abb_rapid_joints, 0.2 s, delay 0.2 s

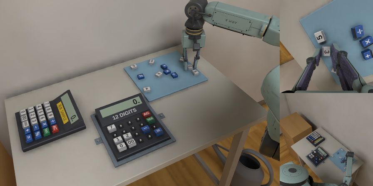R joints 54 99 -82 94 -81 97 -116, 753 -56 852, 0 0 -100, 39 92 0, 27. Torso joints 569. Base. Camera -9 459 1510, 70 -26 -67, -38 -92 -4
MoveAbsJ [53.8,98.6,-81.8,94.2,-80.8,97.4,-115.7], vmax, fine, tool0;
g_MoveTo 26.5;
Set_torso [568.8];
Set_base [0.0,0.0,0.0];

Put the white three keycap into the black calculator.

MoveAbsJ [53.9,98.6,-81.9,94.3,-80.8,97.4,-115.6], vmax, fine, tool0;
g_MoveTo 16.6;
Set_base [0.0,0.1,0.0];
